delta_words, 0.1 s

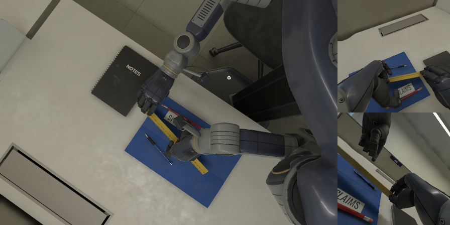R -62 870 87, -39 78 -49, -42 -63 -65, 0, tips 16 40 124, 22 54 125, 4 51 125, -12 49 122, -27 50 109. L 25 829 10, -14 87 47, 55 -32 77, 28, tips 16 -18 106, 16 -77 107, 6 -44 74, -10 -40 66, -21 -39 59. Camera 943, 0 100 9, 100 0 0

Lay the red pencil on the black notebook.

R left 4 up 10 away 21 tipaway 3 cw 8 tipright 3t501514494i499492497m500495497r500498499l500500500 L right 11 down 5 away 26 tipnear 7 ccw 2 tipleft 4 open 1t500500500i500500500m500500500r500500500l500500500
